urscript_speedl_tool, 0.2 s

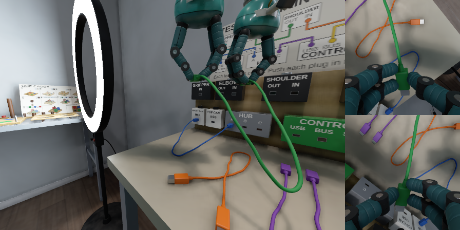R 180 -44 287, -1 100 10, -100 0 -5, 8, tips 0 -13 144, 12 13 145, -12 12 146. L 51 -49 256, 2 99 11, -100 1 6, 9, tips 0 14 145, 12 -14 146, -12 -12 146. Base. Head 23 9. Camera 166, 0 16 99, 100 0 0

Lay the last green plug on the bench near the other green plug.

speedl(in_tool([0.004, 0.096, 0.000, -0.06, 0.00, -0.66]), a=5) # right
rq_move(255) # right
set_thumb([0.000, 0.000, 0.000]) # right
set_index([0.000, 0.000, 0.000]) # right
set_middle([0.000, 0.000, 0.000]) # right
speedl(in_tool([0.070, 0.080, -0.009, -0.10, -0.03, -0.69]), a=5) # left
rq_move(255) # left
set_thumb([0.000, 0.000, 0.000]) # left
set_index([0.000, 0.000, 0.000]) # left
set_middle([0.000, 0.000, 0.000]) # left
set_base([0.000, 0.000, 0.00])
set_head([0.00, 0.00])
